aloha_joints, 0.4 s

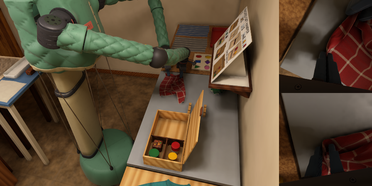R joints 66 -17 -114 57 84 -65 -113, 610 395 24, -10 0 -99, 21 -98 -2, 15. L joints 67 65 -120 115 -135 49 -89, 510 394 25, 10 0 -99, 34 -94 4, 2. Torso joints 934. Base. Camera 801 -1072 1129, -27 71 -65, 96 28 -10
[1.178, 1.137, -2.097, 2.007, -2.349, 0.859, -1.554, 0.02, 1.148, -0.304, -1.993, 0.995, 1.465, -1.133, -1.964, 0.14, 0.934, 0.000, 0.000, 0.000]

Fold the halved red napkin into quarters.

[1.178, 1.137, -2.097, 2.007, -2.349, 0.859, -1.553, 0.04, 1.165, -0.296, -1.980, 1.016, 1.468, -1.147, -1.959, 0.24, 0.934, 0.000, 0.000, 0.000]
